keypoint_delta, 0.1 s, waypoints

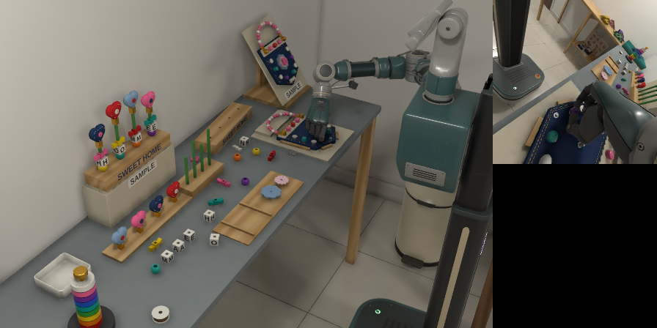R 255 1124 1766, 0 100 0, -19 0 -98, 4, tips 18 32 106, 18 60 108, 7 44 67, -10 41 59, -21 41 53. Base. Camera 1155, 0 57 82, 100 0 0

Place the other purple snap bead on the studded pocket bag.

R499507501500500495501500504t499501500i501497498m500500500r500500500l500500500 B500500501
